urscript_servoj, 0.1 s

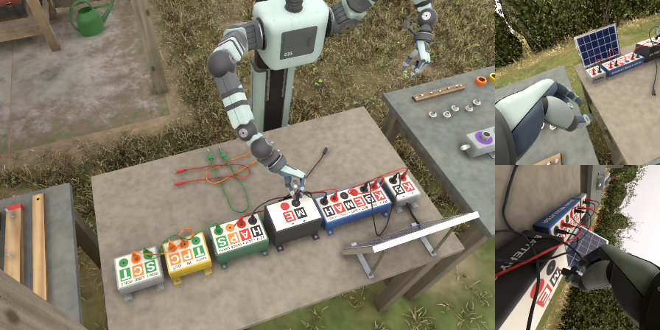R joints 118 30 21 77 -18 -13 -113, 684 -209 156, 69 -7 -72, 14 99 4, 1, tips 13 30 104, 13 50 106, 6 38 53, -9 36 47. L joints 160 17 -73 126 -70 -22 -21, 347 374 254, 6 -54 -84, -99 -12 0, 14, tips 13 -21 104, 13 -58 105, 5 -37 62, -8 -34 56. Torso joints 714. Base. Camera 1259 -561 1238, -56 17 -81, 30 95 0
servoj([2.0577, 0.5227, 0.3646, 1.3434, -0.3130, -0.2189, -1.9801]) # right
rq_move(251) # right
set_thumb([0.013, 0.030, 0.104]) # right
set_index([0.013, 0.050, 0.106]) # right
set_middle([0.006, 0.038, 0.053]) # right
set_ring([-0.009, 0.036, 0.047]) # right
servoj([2.7891, 0.2957, -1.2710, 2.2025, -1.2260, -0.3878, -0.3636]) # left
rq_move(210) # left
set_thumb([0.013, -0.021, 0.104]) # left
set_index([0.013, -0.058, 0.105]) # left
set_middle([0.005, -0.037, 0.062]) # left
set_ring([-0.008, -0.034, 0.056]) # left
set_torso([0.714])
set_base([0.000, 0.000, 0.0000])

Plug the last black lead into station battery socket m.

servoj([2.0616, 0.5251, 0.3524, 1.3655, -0.3175, -0.1920, -2.0015]) # right
rq_move(255) # right
set_thumb([0.014, 0.043, 0.100]) # right
set_index([0.015, 0.038, 0.102]) # right
set_middle([0.006, 0.038, 0.052]) # right
set_thumb([0.013, -0.020, 0.104]) # left
set_ring([-0.008, -0.034, 0.055]) # left
set_base([0.000, 0.000, 0.0001])
